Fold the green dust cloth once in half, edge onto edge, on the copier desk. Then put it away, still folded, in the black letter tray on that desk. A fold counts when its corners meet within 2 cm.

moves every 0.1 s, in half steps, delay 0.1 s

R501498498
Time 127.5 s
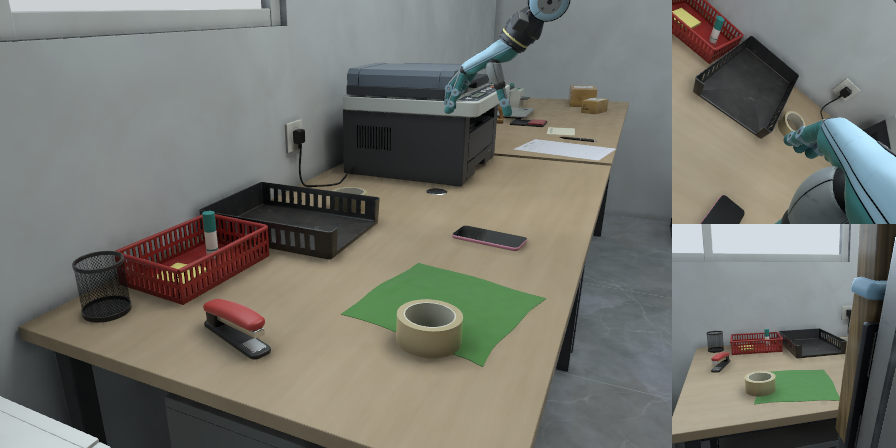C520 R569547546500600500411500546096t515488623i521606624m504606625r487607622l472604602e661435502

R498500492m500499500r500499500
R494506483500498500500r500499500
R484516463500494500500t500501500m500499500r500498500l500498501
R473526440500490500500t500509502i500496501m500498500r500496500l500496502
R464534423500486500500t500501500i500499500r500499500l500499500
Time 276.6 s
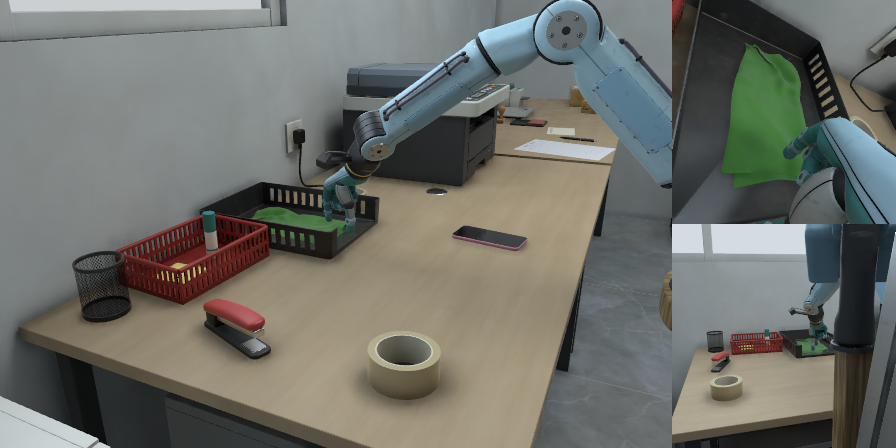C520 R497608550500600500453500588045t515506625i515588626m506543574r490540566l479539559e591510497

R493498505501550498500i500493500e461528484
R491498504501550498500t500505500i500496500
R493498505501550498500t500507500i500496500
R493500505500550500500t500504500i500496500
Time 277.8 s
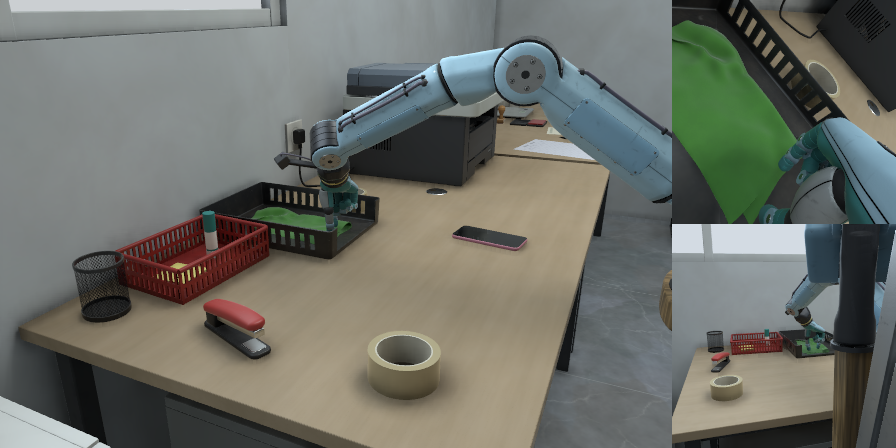C520 R494612552500600500514500599021t515521624i515570625m506543573r490540565l479539559e576524493

Ri500501500m500500501
Rr500500501
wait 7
R500498500503500499500
R501500498505500499500
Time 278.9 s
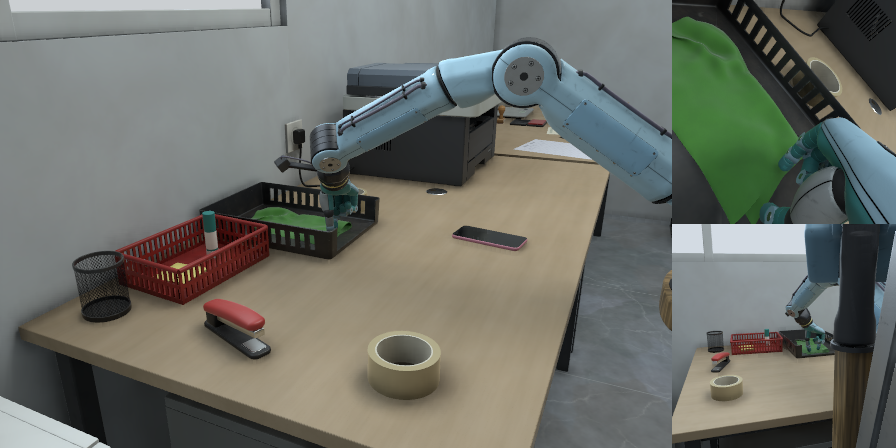C520 R494612552500600500514500599022t515521625i515573626m506543575r490540566l479539559e575524493

R501502498508498498500
R501506498
R501508498
R501510498
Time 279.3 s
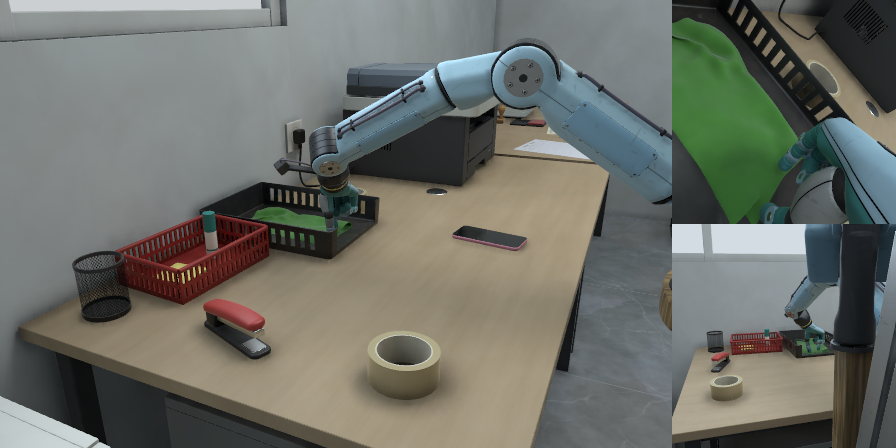C520 R494613552501600504514496599022t515521625i515573626m506543575r490540566l479539559e575525492

R501510498
R501510498
R503508499
R503498499
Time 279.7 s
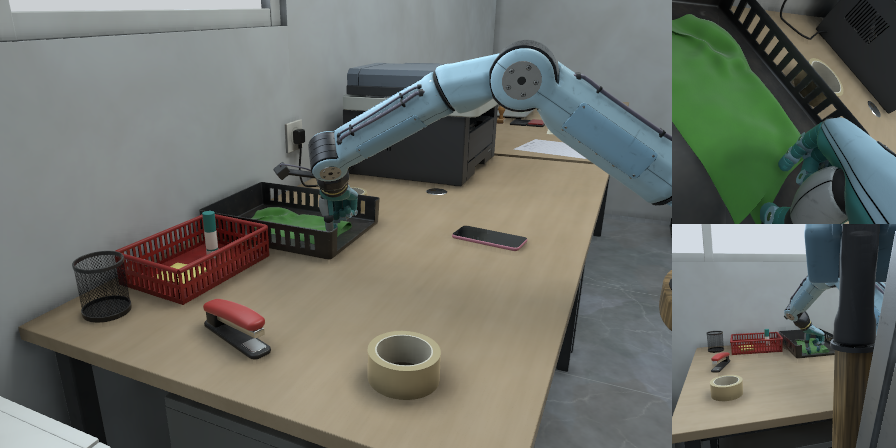C520 R494615552501600504513496599022t515521624i515573626m506543575r490540566l479539559e574525492

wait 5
R500500500
R500504500
hold
hold
R503504499497502501500
R504504500493504500500t500498500i500501500
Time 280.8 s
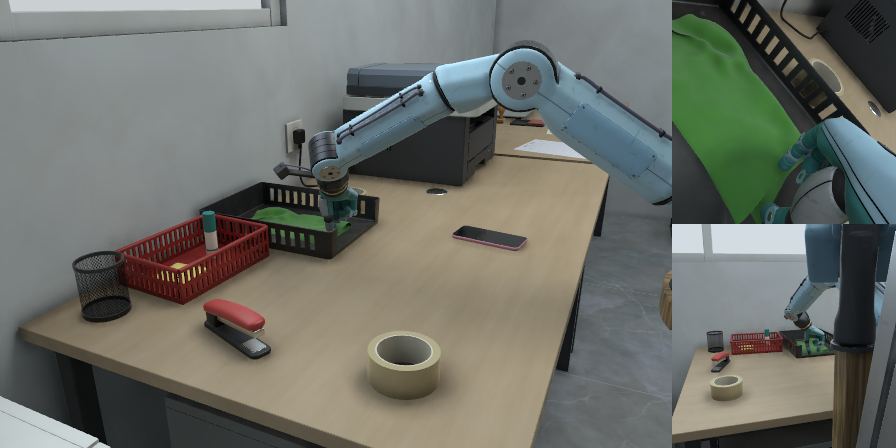C520 R494615552501600503514497599022t515521624i515573626m506543575r490540566l479539559e574525492

R506504501493510500500t501497500
R508504502495518501500t500498500
R508504502499524502500t500495500i500505500
R510504503500528500500t499497500i499503500
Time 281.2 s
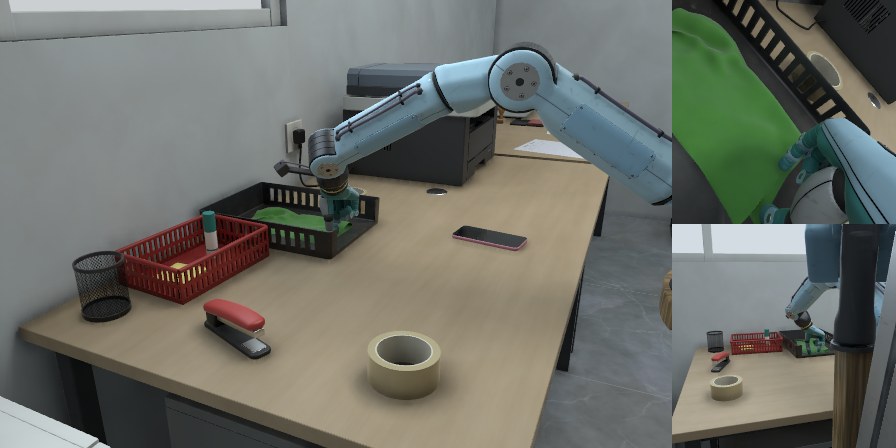C520 R494615553500600500521500598024t515519624i516573625m506543575r490540566l479539559e574527493

R510504503500528500500t500493500i499508500
R510504503500526500500t500492500i499509500
R508502502500518500500i499510500
Rt500494500i499508500
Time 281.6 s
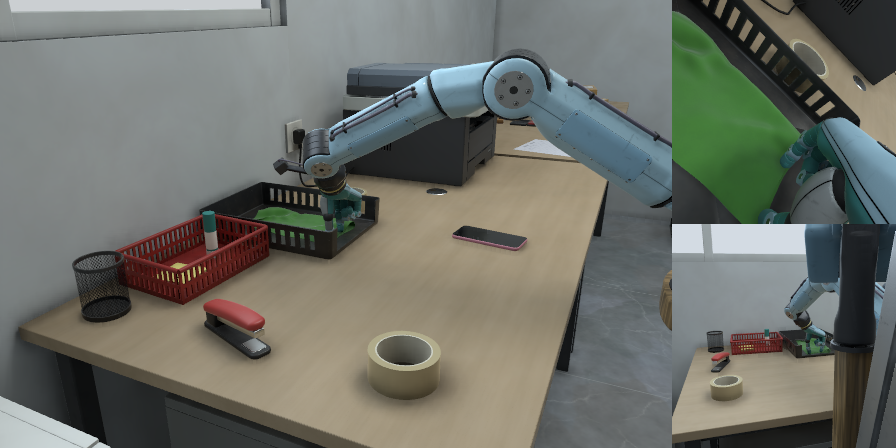C520 R496615554500600501535499594032t515514624i515579625m506543575r490540566l479539559e572529493

Ri500506500
Rt501496500i500504500
Rt501500500i501501500
Rt501507500i501493500m500500499r500500499
Rt501510500i501491500m500500497r500500498l500500499
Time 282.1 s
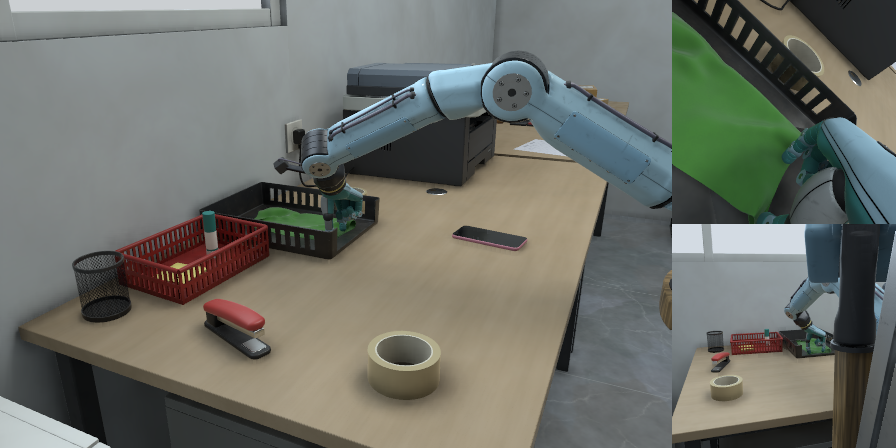C520 R496615554500600501536499593035t515513624i515583625m506543575r490540566l479539559e571530493

R501492498t500506500i500493500m500500498
R501482498t500499500i500501500m500501500r499500500l499500500
R499466502t500493500i500505500m500500502r500500501l500500501
R493454508500498500500t500493500
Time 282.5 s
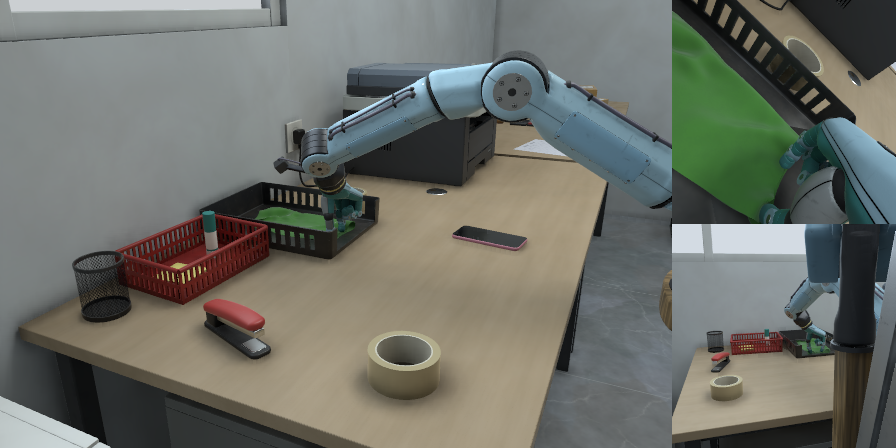C520 R496613554501600501536499593030t515517624i515579625m506544573r490540565l478539559e572529493

R480458523500488500500m500500501
R465468540500478500500
R450476559500468500500
R441480572500460500500
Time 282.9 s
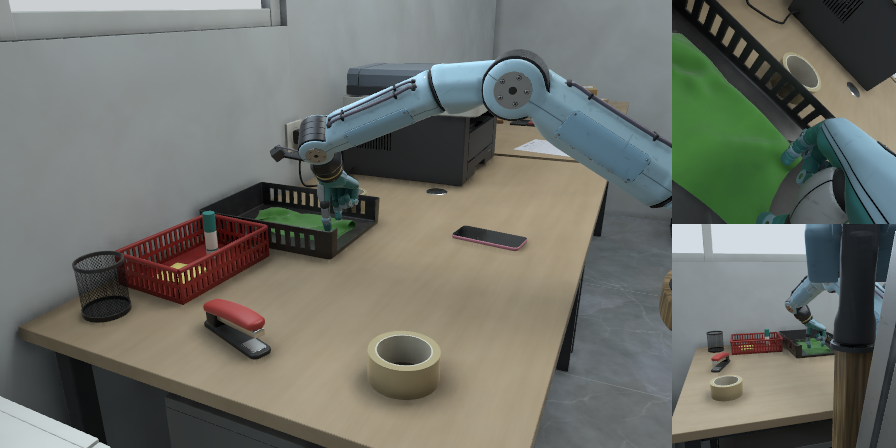C520 R491608559501600500527499596035t515512624i515581625m506544574r490540566l479539559e571531496

R435482580499456502500
R432484581499454502500
R437486577501458503500
R442486571502462501500
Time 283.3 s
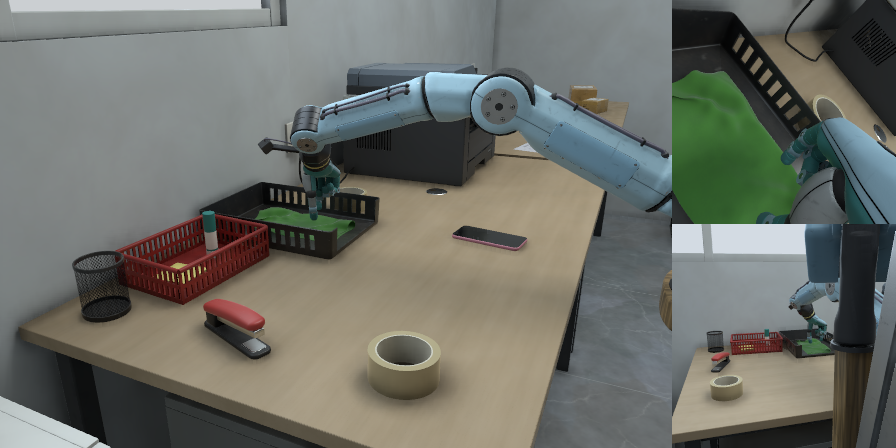C520 R482606570501600500506500600035t515512624i515581625m506544574r490540566l479539559e569542505

R454488554502470501500
R469492537502480501500
R483494520501488503500
hold
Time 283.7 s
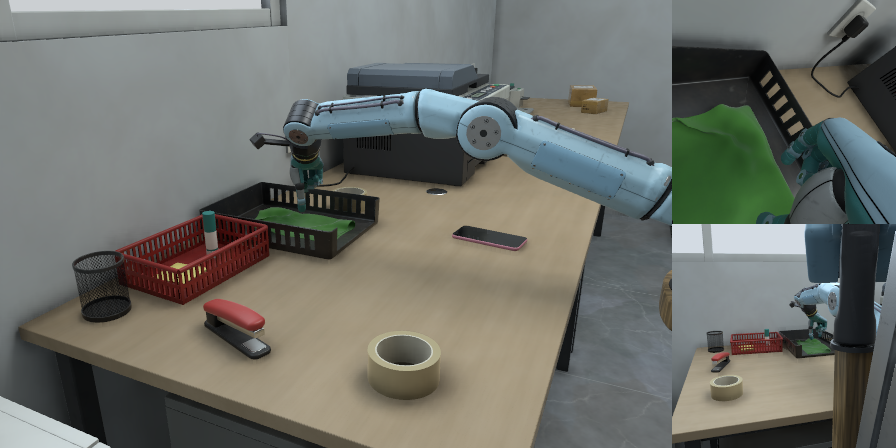C520 R474604579501600500490500599035t515512624i515581625m506544574r490540566l479539559e566552510

hold
R500498500
hold
hold
R503484499
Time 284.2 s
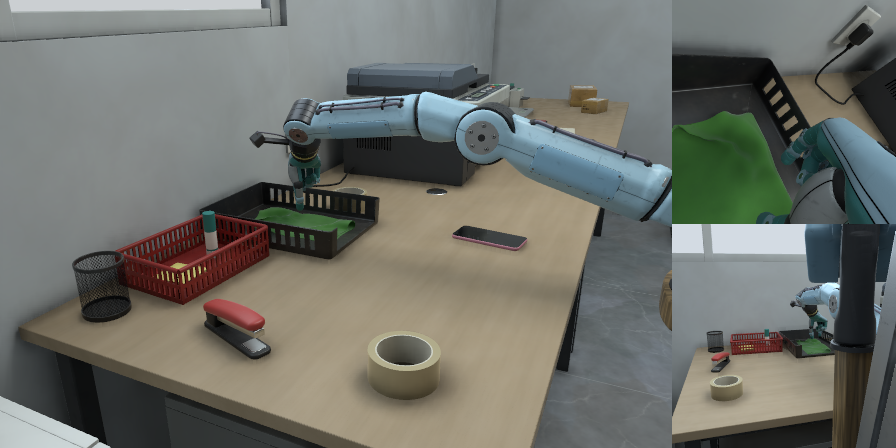C520 R474604579500600500489500599035t515512624i515581625m506544574r490540566l479539559e566552511

R504470498500498500500
R507458492500490500500
R512456484500480500500
R520460474500468500500
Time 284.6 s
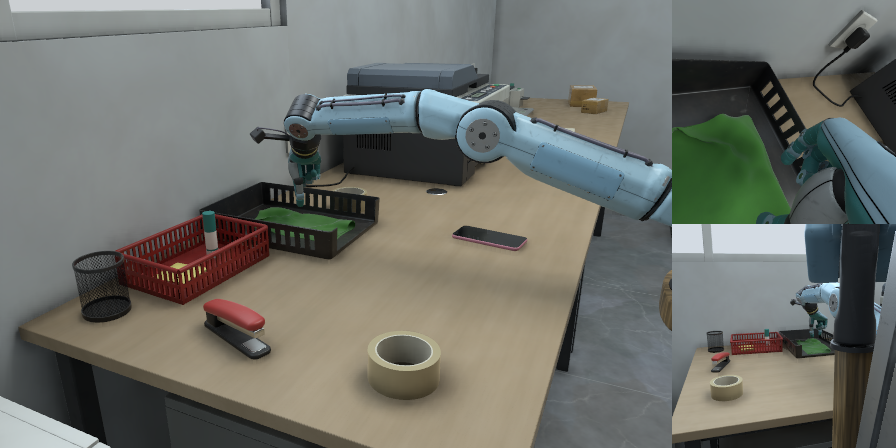C520 R474600579500600500486500599035t515512624i515581625m506544574r490540566l479539559e568548510

R525470468500460500500e564388498
R530476464500454500500
R532478461500450500500
R531480458500448500500
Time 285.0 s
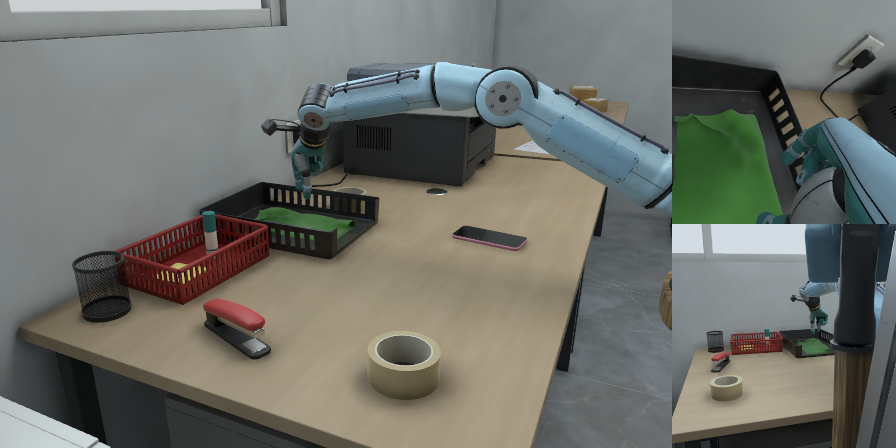C520 R478596574501600500465500594035t515512624i515581625m506544574r490540566l479539559e578530510

R532480461499448502500
R532480461499448502500
R532480461499448502500
R532480461500448500500
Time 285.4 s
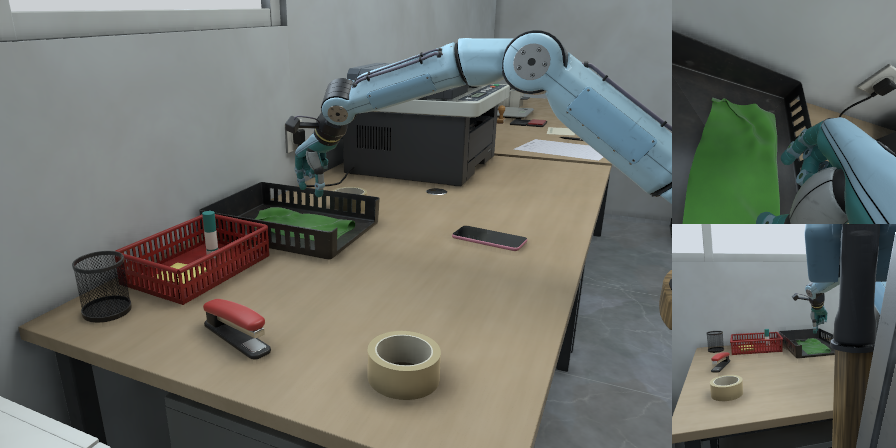C520 R483593568500600500439500579035t515512624i515581625m506544574r490540566l479539559e589519512

R531480463500450500500
R530480464500452500500
R526482467499456502500
R522486474499464502500
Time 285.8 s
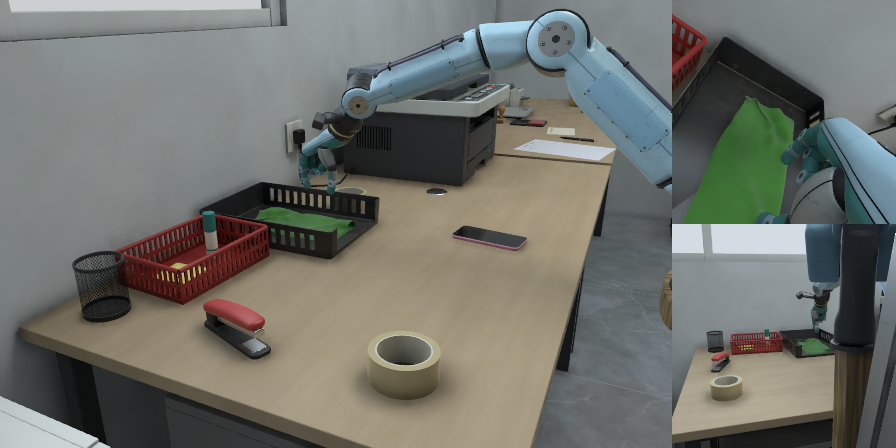C520 R488591562500600501420500560035t515512624i515581625m506544574r490540566l479539559e599513516

R517488480499474502500
hold
hold
hold
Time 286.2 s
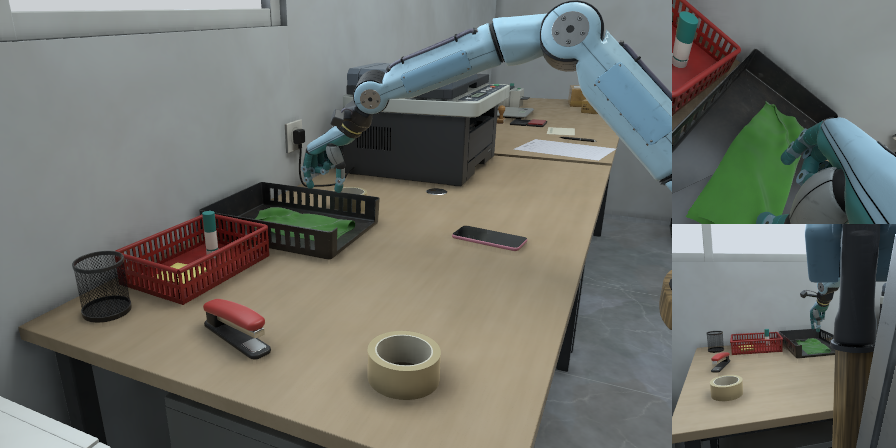C520 R490589560499600501412499548035t515512624i515581625m506544574r490540566l479539559e603512519

hold
hold
Rt500499501i500502501m500500501
Rt500494501i501508501m500501510r500500503l500500501
Rt500488501i503514501m498513533r499502526l501498514
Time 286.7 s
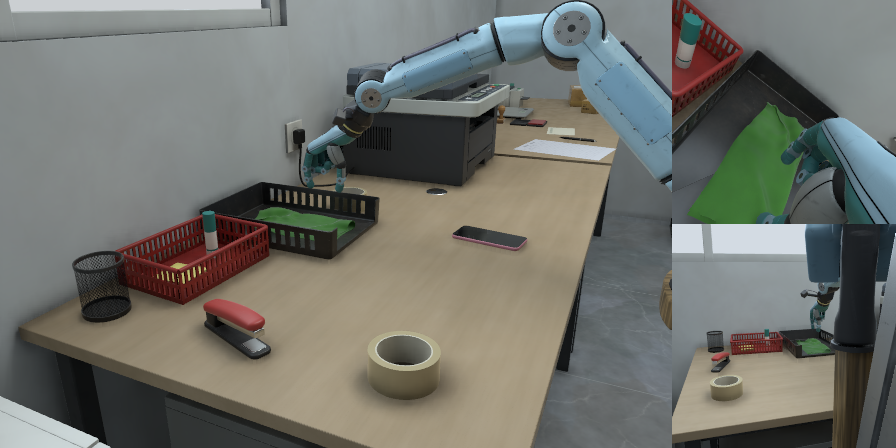C520 R490589560499600500412499548038t515511625i516584626m506543577r490540566l479539560e603512519

Rt500484500i505520499m498543547r496527551l499509538
Rt500483499i504514499m498557539r497560550l494541547
Rt500487498m500550518r497559529l491562530
Ri501504499m500521502r501538506l494552507
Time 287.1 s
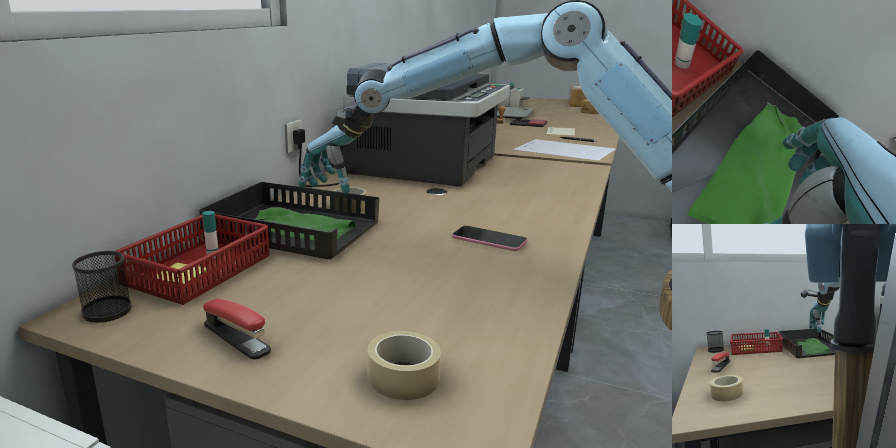C520 R490589560499600500412499548096t515490624i520603625m504601626r487595623l472586610e603512519

Rt500497499m500510499r501517499l499526495
Rr501508499l501510495
R502498492i500501500m500503500l500507496
R505498480500498500500
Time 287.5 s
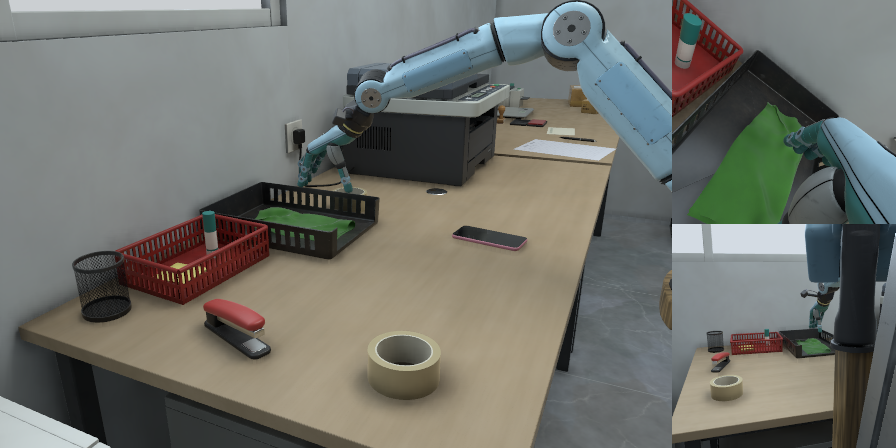C520 R490589559499600500412499548096t515488623i521605624m504606625r488606622l472603603e603512519

R507498456500494500500t500502501i500498501m500498500r500498500l500501500
R510496427500490500500r500498500
R513496399500486500500t500504501i500496501m500497500r500497500l500498501
R516496377500484500500t500505501i500501499m500501500r500497500l500498501e520460454
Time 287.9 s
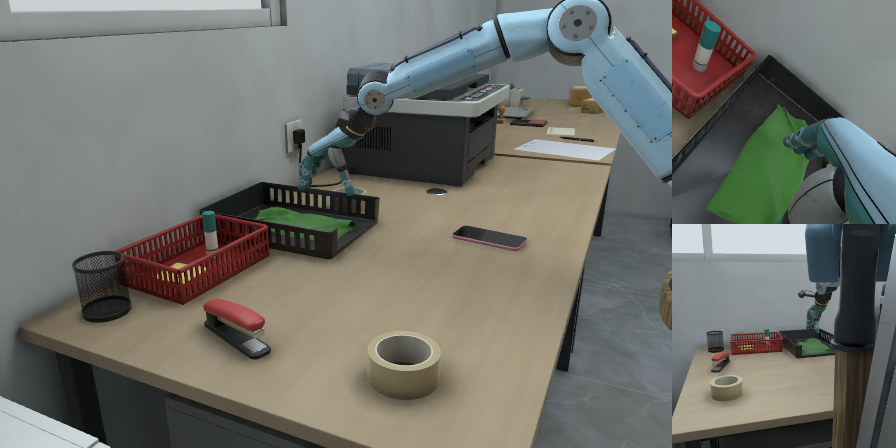C520 R491589550499600500410499544096t515490624i521601626m504604625r488604622l472602604e605508515

R519496365500484500500t500510502i500499500m500498500r500496500l500498501e523460449
R519496361500482500500t500503500i501502499m500497500r500498500
R518496358500482500500t500503500i501500499m500495500r500496500l500498501
R518496358500482500500i500502499m500495500
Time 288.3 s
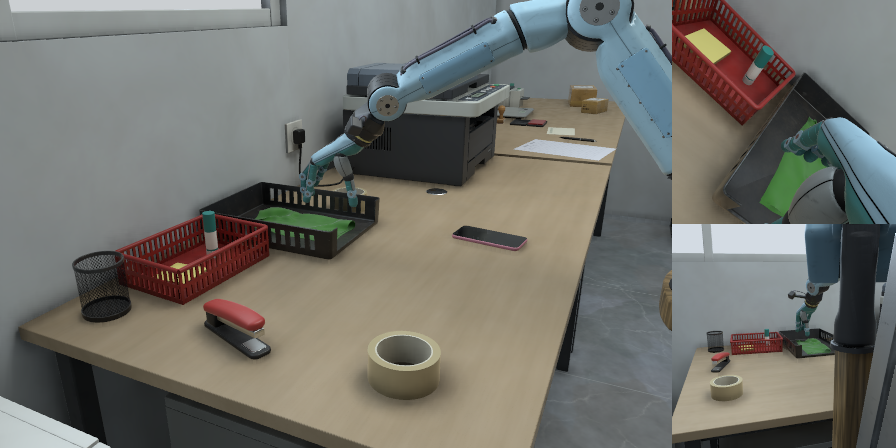C520 R494589525499600500406499534086t515497625i521596627m504600625r488599622l473597606e608501506

R519496356500482500500t500503500i500499499m500495500r500495500l500498501
R521496357500482500500t500502500i500499498m500495500
R521496357500480500500t500504500i500507498m500499500r500498500l499500500
R520498359500480500500t500499500i500509498m500499500l500499501
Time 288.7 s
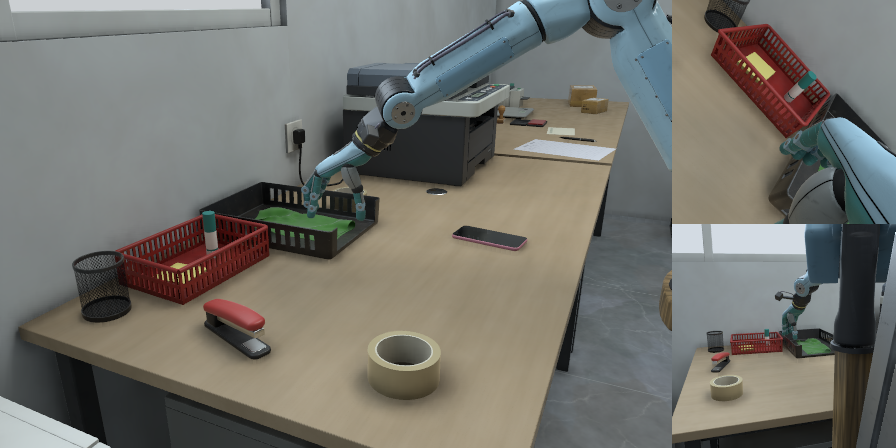C520 R497589505499600501403499525080t515500625i521595627m504595625r488595622l473596607e611496496

R520498359500482500500t500502500i500505499m500496500r500496500l500496502
R520496359500482500500t500503500i500496500m500495500r500495500
R520496359500482500500i500491500m500495500l500497501
R520496359500482500500t500503500i500490500m500495500r500495500l500498501
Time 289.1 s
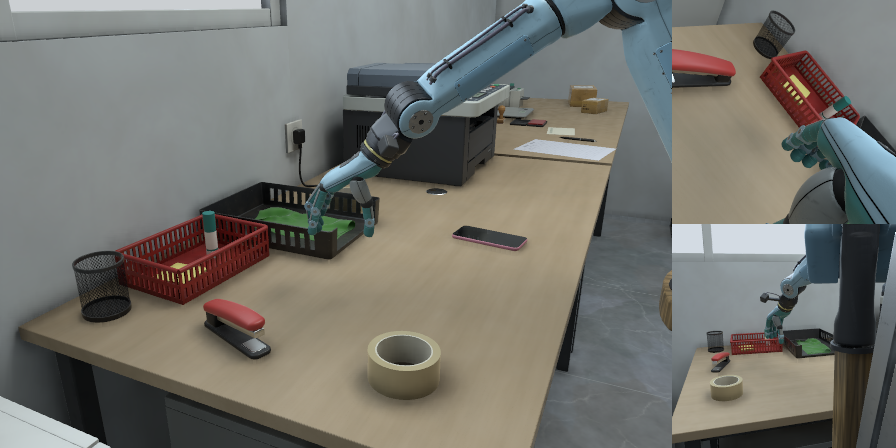C520 R500588483499600501401499515076t515503625i521596626m504591625r488591622l473590609e613493487

R519496356500482500500t500503500i500490500m500495500r500495500l500497500e504490458
R519496356500482500500t500503500i500497500m500495500r500495500e500492461
R520496359500480500500t500503500i500497500m500495500r500495500l500496500e498494460
R520496359500480500500t500503500i500497500m500496500e496496456
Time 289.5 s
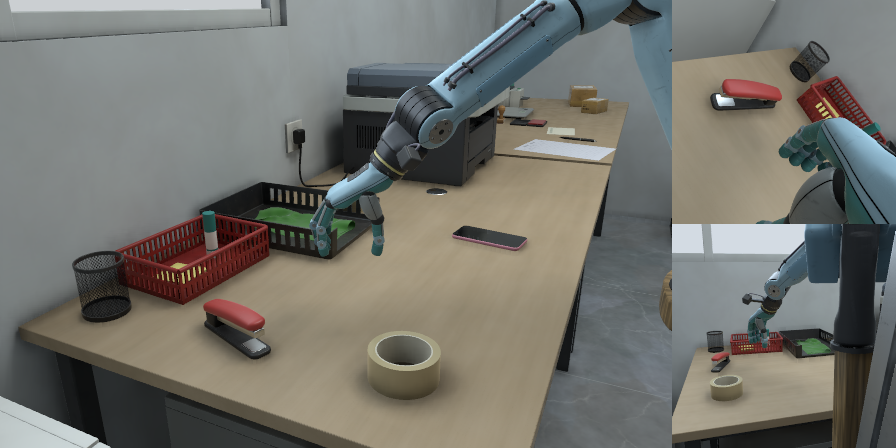C520 R502588460499600501400499505066t515506625i521588626m504585625r488585622l473587609e613492479

R520496359500482500500t500503500m500495500r499495500l500496500e493498457
R520496359500482500500t500503500i500497500e490500457
R520500359497482501500t500506500i500497500m500495500r500495500l500496500
R519508361497480501500t500504500i500496500
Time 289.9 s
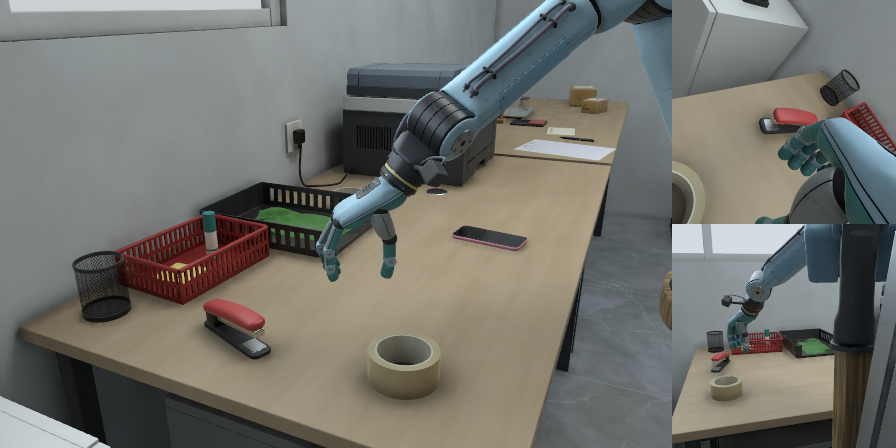C520 R505588437499600501400499495057t515510625i521584626m504580625r487580622l473582609e612491472

R517528380499482502500t500504500i500496500
R513554415500488500500t500504500i500496500l500499500
R509568449t500504500i500496500
R505562475i500498500m500499500
